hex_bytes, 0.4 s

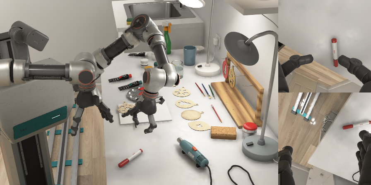R -200 736 1207, 0 100 0, 75 0 66, 126, tips 0 -75 145, 23 74 147, 0 74 147, -23 74 147. L -21 864 1373, -25 97 -3, 59 13 -80, 45, tips 0 34 133, 23 -100 132, 0 -28 131, -23 -100 132. Base. Camera 970, -2 45 89, 100 3 0

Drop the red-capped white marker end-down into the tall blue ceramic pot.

80080080080080080000080080080080080080080080080080080080071A8FDB03788750580AA38008117FF8008008008008087FF800800800800800800
